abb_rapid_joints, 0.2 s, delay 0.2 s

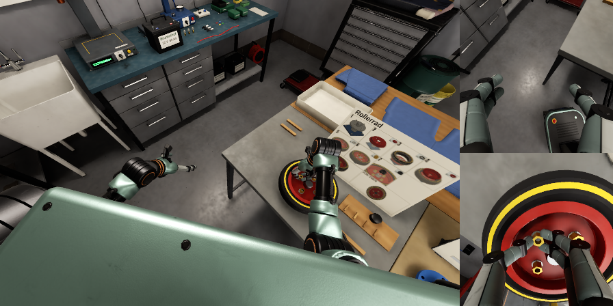R joints 13 -2 88 -2 -100 78, 485 -225 86, 0 0 -100, 20 -98 0, 7, tips 0 -12 145, 12 14 147, -12 10 147. L joints -32 35 127 21 -53 103, 402 300 151, 60 -11 -79, -18 -98 0, 107, tips 0 63 145, 12 -61 147, -12 -62 147. Torso joints 931. Base. Camera 118 16 797, 50 12 -86, 23 -97 0
T_ROB_R: MoveAbsJ [12.6,-2.0,87.7,-1.9,-100.4,78.4], vmax, fine, tool0;
T_ROB_R: g_MoveTo 7.3;
T_ROB_R: Set_thumb [0.0,-12.3,145.3];
T_ROB_R: Set_index [11.5,14.1,146.5];
T_ROB_R: Set_middle [-11.5,10.1,147.0];
T_ROB_L: MoveAbsJ [-31.5,34.8,127.2,21.5,-53.0,102.6], vmax, fine, tool0;
T_ROB_L: g_MoveTo 107.1;
T_ROB_L: Set_thumb [0.0,62.8,145.5];
T_ROB_L: Set_index [11.5,-61.3,146.9];
T_ROB_L: Set_middle [-11.5,-61.6,146.7];
Set_torso [931.0];
Set_base [0.0,0.0,0.0];

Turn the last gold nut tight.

T_ROB_R: MoveAbsJ [13.0,-1.9,87.2,-1.7,-100.0,130.1], vmax, fine, tool0;
T_ROB_R: g_MoveTo 0.0;
T_ROB_R: Set_thumb [0.0,-1.6,140.7];
T_ROB_R: Set_index [11.5,5.6,143.5];
T_ROB_R: Set_middle [-11.5,1.7,143.6];
T_ROB_L: MoveAbsJ [-31.5,34.8,127.1,21.5,-53.1,102.6], vmax, fine, tool0;
T_ROB_L: g_MoveTo 106.9;
T_ROB_L: Set_thumb [0.0,62.9,145.4];
T_ROB_L: Set_index [11.5,-61.3,146.7];
T_ROB_L: Set_middle [-11.5,-61.5,146.2];
